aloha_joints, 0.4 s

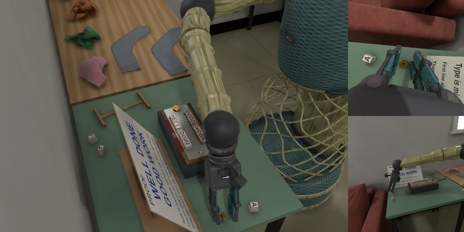R joints 96 -15 80 63 101 57 -1, 718 504 53, 8 42 -90, 98 -19 0, 31. Torso joints 487. Camera 973 863 822, -24 -67 -70, -94 35 -2
[1.673, -0.266, 1.401, 1.107, 1.758, 1.001, -0.026, 0.28, 0.487]

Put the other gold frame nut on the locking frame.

[1.653, -0.268, 1.388, 1.101, 1.747, 0.986, -0.031, 0.28, 0.487]
